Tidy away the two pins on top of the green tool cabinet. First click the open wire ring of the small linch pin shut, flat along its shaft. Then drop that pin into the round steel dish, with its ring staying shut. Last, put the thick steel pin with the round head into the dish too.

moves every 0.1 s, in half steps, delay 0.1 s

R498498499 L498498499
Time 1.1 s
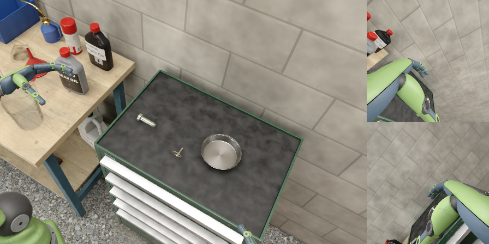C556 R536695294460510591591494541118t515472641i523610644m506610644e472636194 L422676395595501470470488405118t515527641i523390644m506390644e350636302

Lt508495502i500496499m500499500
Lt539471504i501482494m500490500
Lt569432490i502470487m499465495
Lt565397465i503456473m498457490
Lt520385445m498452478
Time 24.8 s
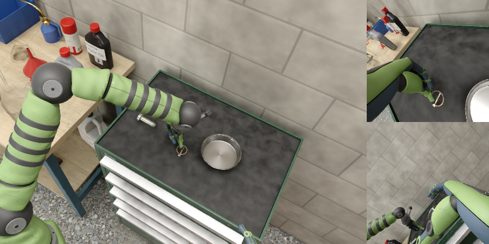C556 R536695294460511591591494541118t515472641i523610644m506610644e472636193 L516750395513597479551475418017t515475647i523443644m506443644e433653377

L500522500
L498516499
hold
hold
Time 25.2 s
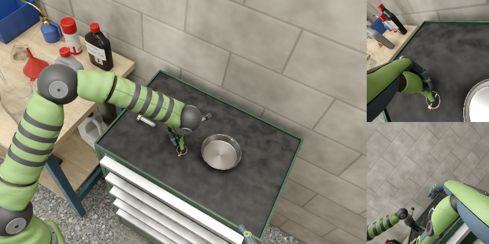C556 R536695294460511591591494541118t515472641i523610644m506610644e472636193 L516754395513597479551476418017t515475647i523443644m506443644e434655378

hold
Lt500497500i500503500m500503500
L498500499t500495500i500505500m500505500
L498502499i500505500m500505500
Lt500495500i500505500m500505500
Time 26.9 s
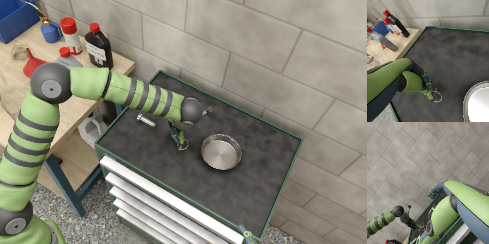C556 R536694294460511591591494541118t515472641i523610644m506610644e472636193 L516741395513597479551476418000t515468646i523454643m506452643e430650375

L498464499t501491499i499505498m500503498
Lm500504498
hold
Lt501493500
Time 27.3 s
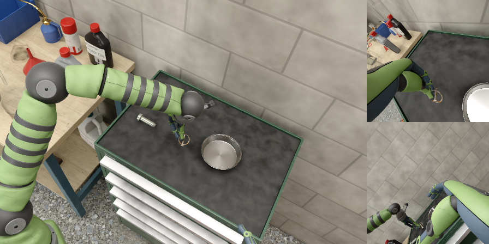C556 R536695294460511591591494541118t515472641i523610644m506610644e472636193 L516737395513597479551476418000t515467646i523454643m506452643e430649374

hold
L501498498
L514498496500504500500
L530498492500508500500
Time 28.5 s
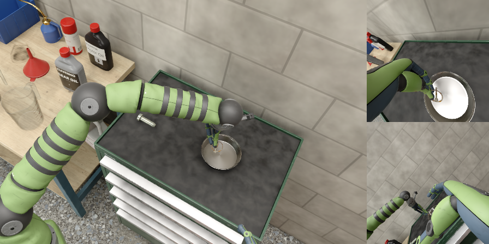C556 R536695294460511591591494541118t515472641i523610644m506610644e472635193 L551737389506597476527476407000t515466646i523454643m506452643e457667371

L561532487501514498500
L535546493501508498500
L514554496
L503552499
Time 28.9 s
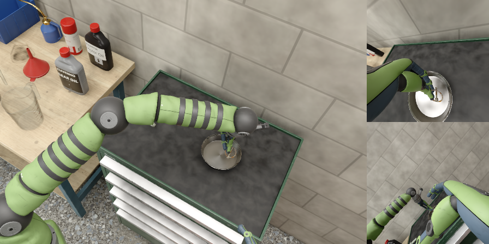C556 R536695294460511591591494541118t515472641i523610644m506610644e472635193 L560743387505597476520476405000t515466646i523454643m506452643e465674369

L498542499
L497526498t500493500i499504499m499504498
L497512498
hold
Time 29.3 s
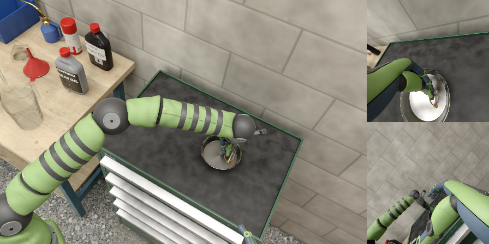C556 R536695294460511591591494541118t515472641i523610644m506610644e472635193 L560750387505597476520476405000t514465646i523454644m506453643e465676370

Li499505498
hold
hold
L498498499t500497500i499502499m500501500
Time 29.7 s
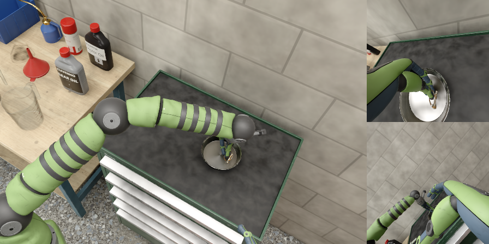C556 R536695294460511591591494541118t515472641i523610644m506610644e472635193 L560750387505597476520476405000t514465646i523454644m506454642e465676370

L498500499t500499500i500499500m500499500
Lt500501500
L498500499t500502500i500498500m500498500
Lt500503500i500498500m500497500
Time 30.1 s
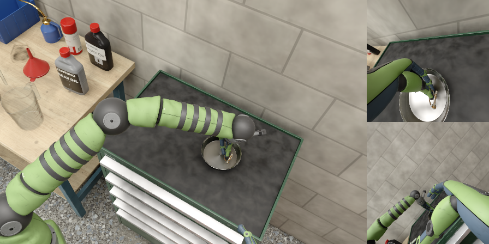C556 R536695294460511591591494541118t515472641i523610644m506610644e472635193 L560751387505597476520476405000t514466647i523452644m506453642e465676370

Lt500503500i500497499m500496500
L498494499t500510501i500488500m500490501
L498486499t500516500i500484500m500486501
L498468499t501521499i500482500m500482501
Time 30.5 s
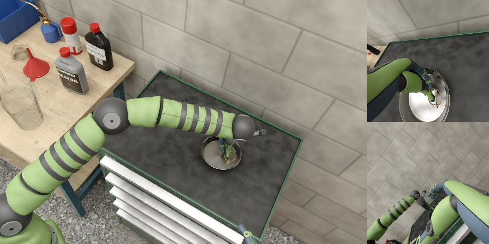C556 R536695294460511591591494541118t515472641i523610644m506610644e472635193 L560750387505597476520476405019t514476647i523442644m506443643e465676370

L496452500t501520499i500483500m500482501
L489438503500502500500t501519498i500483500m500482500
L474436508503506499500t500514498i500485500m500485500
L448448521504512498500i500491500
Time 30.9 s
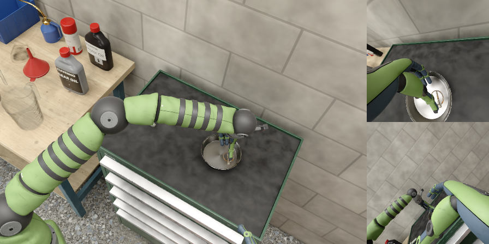C556 R536695294460510591591494541118t515472641i523610644m506610644e472635193 L558741388505597477519476405064t515499645i523420644m506421644e463673370

L420466534506518497500t500503499
L396484546508524495500
L385492549508526495500
L382496551509528493500
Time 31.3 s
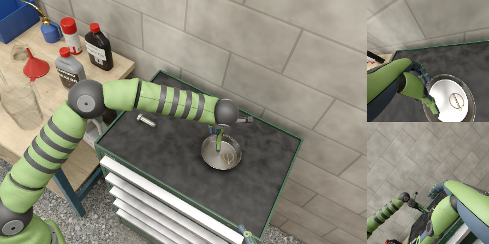C556 R536694294460511591591494541118t515472641i523610644m506610644e472635193 L543737395505598480506480402070t515502645i523417644m506416644e445660375

L381498553510528494500
L381498553510528494500
L382498551509526496500
L382496551508526495500
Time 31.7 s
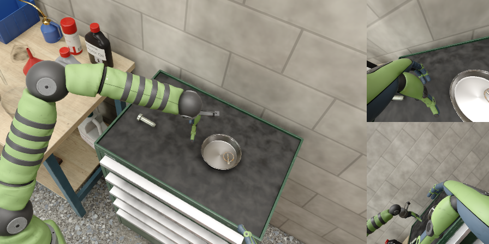C556 R536695294460511591591494541118t515472641i523610644m506610644e472636193 L522737405506599486489486402070t515502645i523417644m506416644e423648376

L382498551510526494500
L379498552510528494500
L379498552510528494500
L381498553508528495500
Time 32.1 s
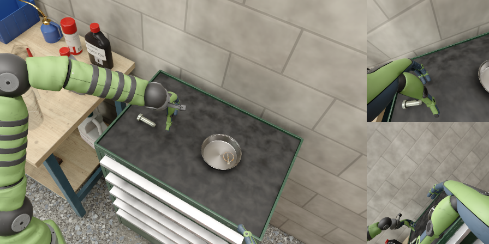C556 R536695294460511591591494541118t515472641i523610644m506610644e472636193 L501737414507599490472493404070t515502645i523417644m506416644e405639368

L383498552508526495500
L394502547508524495500
L408508539508520495500
L435514527506514497500
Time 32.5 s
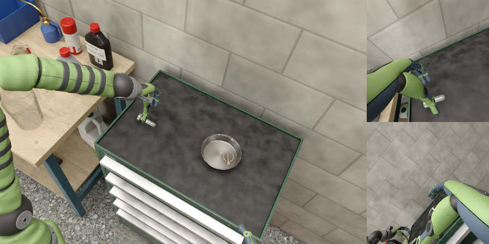C556 R536694294460511591591494541118t515472641i523610644m506610644e472636193 L482738423509599494457498410070t515502645i523417644m506416644e395633359

L463514515504508498500
L484510504
hold
hold
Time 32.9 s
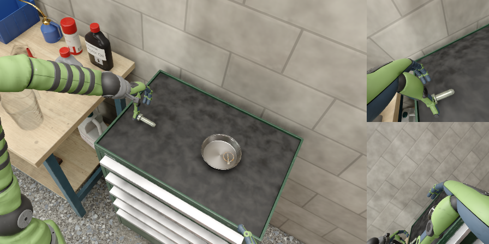C556 R536695294460511591591494541118t515472641i523610644m506610644e472636193 L478740425510599495454500411070t515502645i523417644m506416644e394633358

hold
L504508498t500497501i500503500m500503500
L509518493500502500500t500495501i500505500m500505500
L515534490i500505500
L519544488t500496500i500505500m501505500
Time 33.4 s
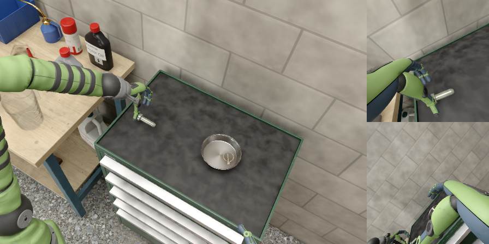C556 R536695294460511591591494541118t515472641i523610644m506610644e472636193 L479742425509599495454500411064t515498645i523420644m506420644e395634360

L519548488t500496500i500505500m501505500
L515544490500502500500t500496501i500506500m500505500
L509536493t500495501i500506500m500505500
L503528495t500495501i500506500m500505500
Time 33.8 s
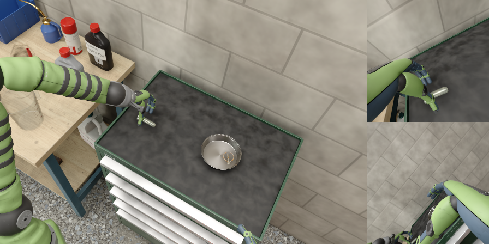C556 R536695294460511591591494541118t515472641i523610644m506610644e472636193 L482750423509599495453500412052t515493646i523426644m506426644e398637366

L499522497i500506500m500505500
L499514497t499497500i500506500m500505500
L498508499t499497500i500506500m500505500
Lt500497500i500506500m500505500
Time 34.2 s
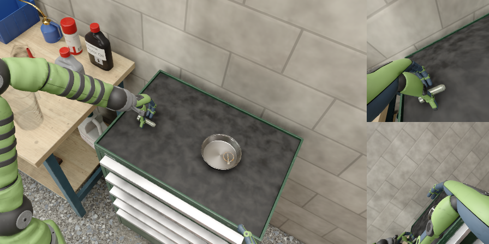C556 R536695294460511591591494541118t515472641i523610644m506610644e472636193 L482755423509599495453500412041t515489647i523434644m506432644e399638368

Lt500496500i500506500m500505500
Lt500496500i500506500m500505500
Lt500495500i500506500m500505500
Lt500495500i500506500m500505500
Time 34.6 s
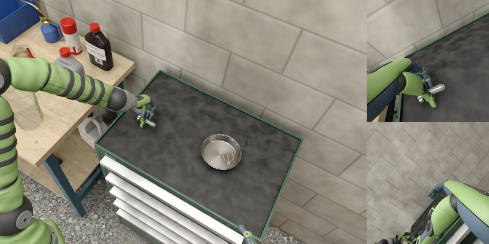C556 R536695294460511591591494541118t515472641i523610644m506610644e472636193 L482755423509599495453500412032t515486646i523441644m506438644e399638368

Lt500495500i500506499m500505500
Lt500495500i500500499m500505500
Lt500495500m500505500
Lt500495500m500505500
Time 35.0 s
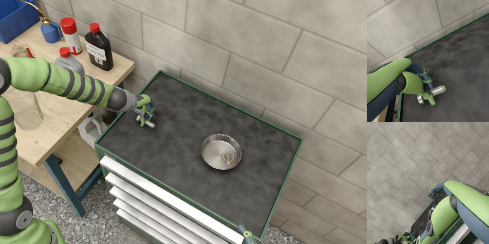C556 R536695294460511591591494541118t515472641i523610644m506610644e472636193 L482755423509599495453500412022t515482647i523446643m506444644e399638368

Lt500501500m500505500
Lt500495500i499503499m500501499
L498494499t500484500i498509497m500504497
L498486499t501473499i497514494m500506496
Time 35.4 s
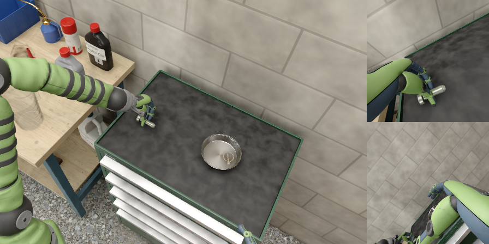C556 R536695294460511591591494541118t515472641i523610644m506610644e472636193 L482755423509599495453500412019t515480647i523445643m506447644e399638368

L498468499t501472499i498514494m499508496
L499450497t502473498i498516493m499511495
L499432497i498516494m499512495
L499424497t503474498
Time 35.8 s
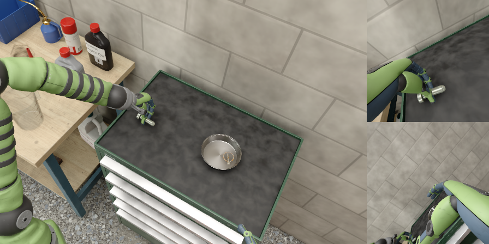C556 R536695294460511591591494541118t515472641i523610644m506610644e472636193 L482749423509599495453500412015t514476647i523446643m506446644e397636364

L498428499
L498444499
L498466496
hold
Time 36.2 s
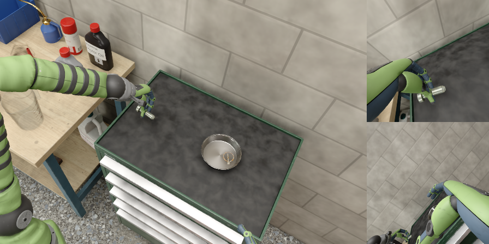C556 R536694294460511591591494541118t515472641i523610644m506610644e472636193 L482738423509599495453500412015t514476647i524447644m506446645e395633358

hold
hold
L511498493500502500500
L528498484500504500500
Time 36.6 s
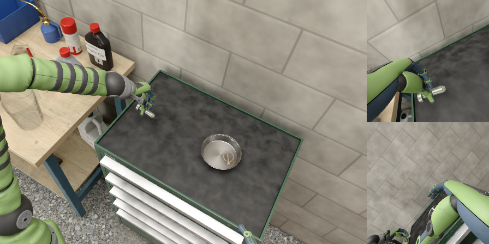C556 R536695294460511591591494541118t515472641i523610644m506610644e472636193 L482737422509599495452500412015t514476647i524447644m506446645e395633358

L556496468500508500500
L579496453500512500500t504474499i496516493m500513494
L595496445500514500500
L603496440501516498500
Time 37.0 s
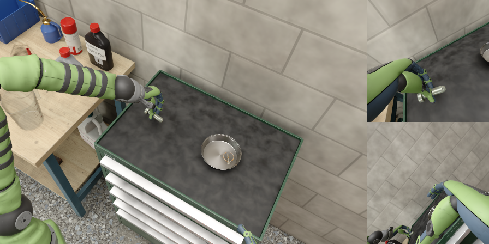C556 R536695294460511591591494541118t515472641i523610644m506610644e472636193 L495737416508599494447499415014t515475647i522446644m507446645e399635363

L606496437501516498500e545528545
L608494436501516498500
L606496437500516500500
L606496437500516500500
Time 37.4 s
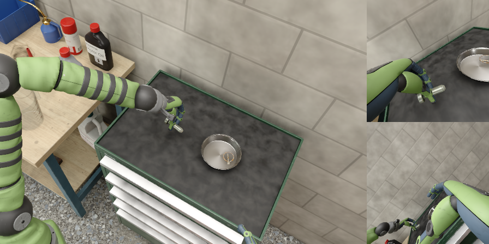C556 R536695294460511591591494541118t515472641i523610644m506610644e472635193 L514737405508599494439500421014t515475647i522446644m507446645e408640371

L606496437501516498500
L606494437501516498500
L606494437501516498500
L605496439500516500500
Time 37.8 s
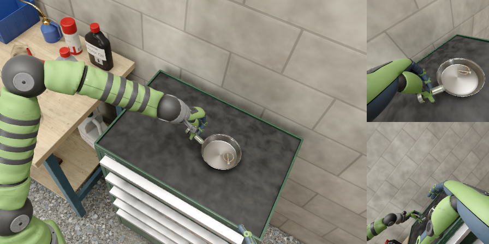C556 R536695294460511591591494541118t515472641i523610644m506610644e472635193 L533737395507599493431500427014t515475647i522446644m507446645e420647376

L595504445498514499500
L581514453500512500500
L554530467501508498500
L530546481
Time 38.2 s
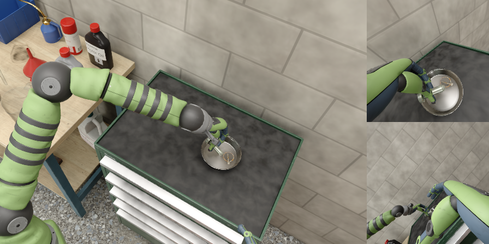C556 R536695294460511591591494541118t515472641i523610644m506610644e472635193 L549740386506599492426499433014t515475647i522446644m507446645e433655378

L510554492
L500552496
L497540498
L498526499
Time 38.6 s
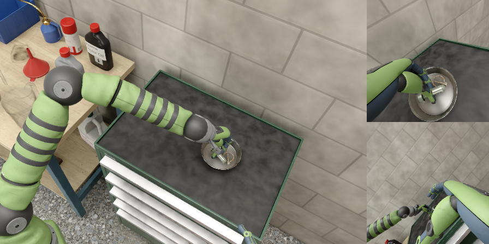C556 R536695294460511591591494541118t515472641i523610644m506610644e472635193 L550749385507599492426500433014t515475647i522446644m507446645e437658380

L498510499
hold
hold
hold
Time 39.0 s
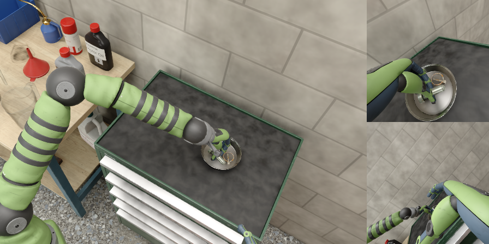C556 R536695294460511591591494541118t515472641i523610644m506610644e472635193 L550751385507599492426500433014t515475647i522446644m507446645e437658380

L498500499t501487500i499509497m499507497
Lt499500500i500501500m500501500
Lt500501500i500499500m500499500
Lt500501500i500498500m500498500
L498496499t500501500i500498499m500498499
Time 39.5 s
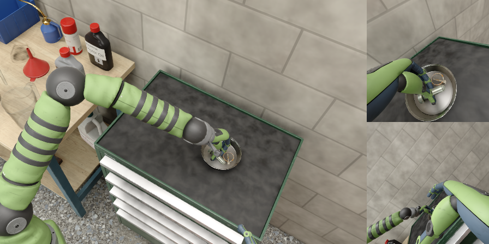C556 R536695294460511591591494541118t515472641i523610644m506610644e472635193 L550751385507599492426500433018t515478647i522445644m507445645e437658380

L498490499t500502500i500497499m500497499
L498472499t500510500i500490500m500488499
L497454498t500516498i500485500m500484499
L490434494502500497500t500519498i501482501m500482500
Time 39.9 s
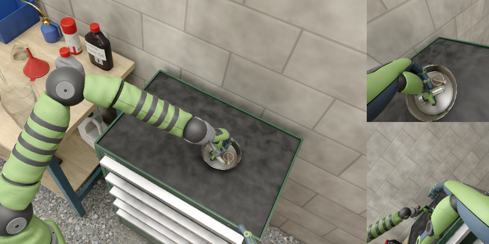C556 R536695294460511591591494541118t515472641i523610644m506610644e472635193 L550749385507599492426500433031t515483647i522438644m507437644e436657379

L477422489505500491500t500518497i501482500m500483500
L457418482513498482500t500517497i501482500m499483500
L439418473518498473500t500516500i500482500m499482500
L424422464523496469500t501508500i500487499m500486499
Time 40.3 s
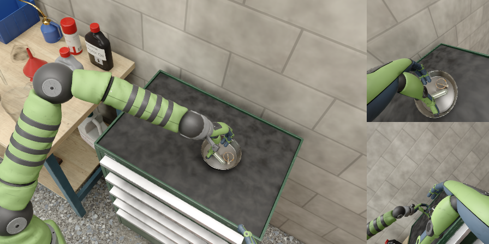C556 R536695294460511591591494541118t515472641i523610644m506610644e472635193 L546736384514599497427508433076t515506644i523415644m506415644e426647373

L418426461522496467500t500507499i500492500m500492500
L419430460522496467500t500503500i500497500
L425436463521496468500
L441450470517496475500
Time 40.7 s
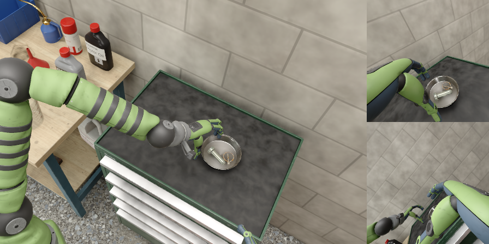C556 R536695294460511591591494541118t515472641i523610644m506610644e472636193 L534722378534593511432532434095t515514645i523404644m506404644e409635361

L458464480513498482500
L478480490
L489490496t500501500
hold
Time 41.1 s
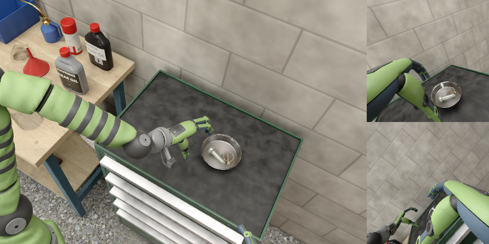C556 R536695294460511591591494541118t515472641i523610644m506610644e472636193 L527716375543588519437544436095t515514645i523404644m506404644e402632356

hold
hold
hold
hold
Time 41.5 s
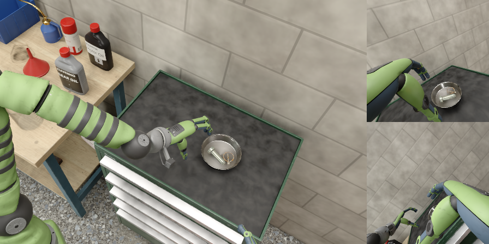C556 R536695294460511591591494541118t515472641i523610644m506610644e472636193 L527716375543589519437544436096t515514645i523404644m506404644e402632356

hold
hold
hold
hold
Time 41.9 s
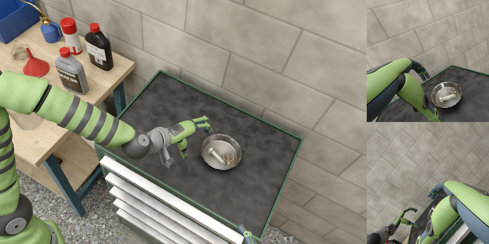C556 R536695294460511591591494541118t515472641i523610644m506610644e472636193 L527716375543589518437544436096t515514645i523404644m506404644e402632356

hold
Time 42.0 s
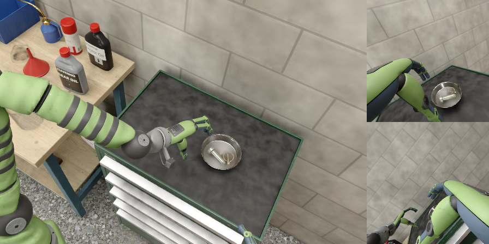C556 R536695294460511591591494541118t515472641i523610644m506610644e472636193 L527716375543589518437544436096t515514645i523404644m506404644e402632356

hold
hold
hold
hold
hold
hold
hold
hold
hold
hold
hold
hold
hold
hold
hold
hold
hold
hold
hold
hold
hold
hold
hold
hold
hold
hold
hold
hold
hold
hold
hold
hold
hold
L498498499501500498500
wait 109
done
